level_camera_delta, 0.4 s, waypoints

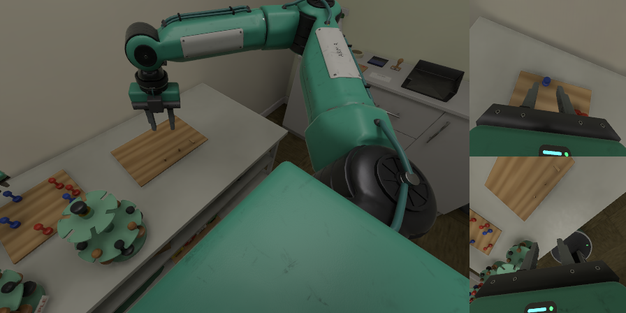R -204 369 413, -11 99 -1, 97 11 20, 39. L -785 560 312, -49 82 29, 51 0 86, 37. Base. Camera 675, 0 78 63, 100 0 0

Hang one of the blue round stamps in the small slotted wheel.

R500500500 L472549517500500501500 B500500500
